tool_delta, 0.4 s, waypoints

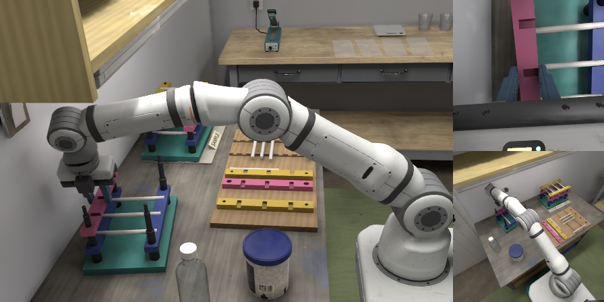R -325 591 874, 0 94 33, 100 0 -1, 28. Base. Camera 706, -3 49 87, 100 6 0

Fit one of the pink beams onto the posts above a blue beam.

R499501503500500500515 B500500500
